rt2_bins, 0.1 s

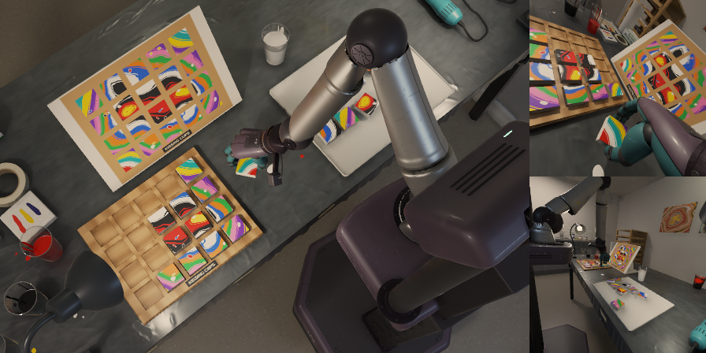R 411 239 73, -1 0 -100, 67 74 -1, 45, tips 15 16 124, 24 76 126, 6 76 125, -10 43 56, -22 42 51. Base. Camera -64 463 1448, 29 -17 -94, -51 -86 0

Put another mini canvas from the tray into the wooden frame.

0 121 146 128 128 128 120 174 128 128 128 128 128 128 128 128 128 128 128 128 128 128 128 128 128 128
